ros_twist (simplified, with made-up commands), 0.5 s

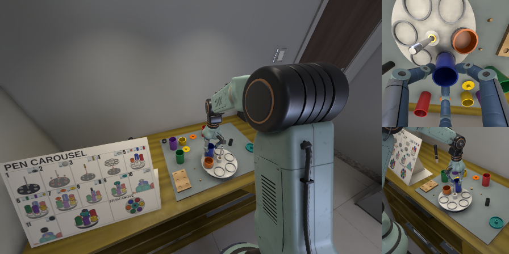R 459 -105 125, 1 -1 -100, 44 90 -1, 43, tips 0 -29 146, 25 14 146, -26 16 146. Base. Camera 51 177 649, 72 -30 -62, -38 -93 0

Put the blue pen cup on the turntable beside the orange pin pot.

twist: {linear: {x: 0.000, y: 0.000, z: 0.000}, angular: {x: 0.00, y: 0.00, z: 0.00}}
gripper: {position: 0.049}
thumb: {thumb_x: 0.000, thumb_y: -0.030, thumb_z: 0.007}
index: {index_x: 0.033, index_y: 0.019, index_z: 0.010}
middle: {middle_x: -0.032, middle_y: 0.019, middle_z: 0.010}
cmd_vel: {linear: {x: 0.000, y: 0.000}, angular: {z: 0.000}}
